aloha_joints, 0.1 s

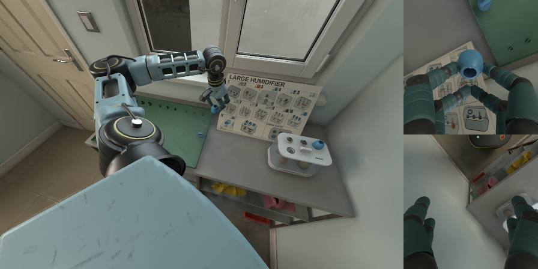R joints -40 134 58 106 -57 88 140, 432 -197 334, 0 0 -100, 0 100 0, 112, tips 19 -66 131, 19 66 131, -19 66 131, -19 -66 131. L joints 62 88 -60 112 -98 81 123, 450 418 191, 23 4 -97, -14 99 0, 28, tips 18 21 130, 19 -23 130, -19 -5 125, -19 5 125. Torso joints 751. Base. Head 54 52. Camera 97 62 604, 36 50 -79, 81 -59 0
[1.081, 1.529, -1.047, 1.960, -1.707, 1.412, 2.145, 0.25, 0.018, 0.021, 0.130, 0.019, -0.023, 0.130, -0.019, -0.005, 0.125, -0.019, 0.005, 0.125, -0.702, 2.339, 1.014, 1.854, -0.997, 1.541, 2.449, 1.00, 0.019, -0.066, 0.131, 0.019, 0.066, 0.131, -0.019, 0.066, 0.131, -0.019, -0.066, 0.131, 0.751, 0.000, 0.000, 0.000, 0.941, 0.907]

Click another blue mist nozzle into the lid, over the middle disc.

[1.160, 1.291, -1.084, 1.919, -1.811, 1.516, 2.338, 0.11, 0.018, -0.004, 0.120, 0.019, 0.015, 0.110, -0.019, 0.012, 0.115, -0.019, -0.013, 0.114, -0.704, 2.336, 1.012, 1.859, -1.000, 1.537, 2.450, 1.00, 0.019, -0.066, 0.131, 0.019, 0.066, 0.131, -0.019, 0.066, 0.131, -0.019, -0.066, 0.131, 0.753, 0.000, 0.000, 0.000, 0.941, 0.907]
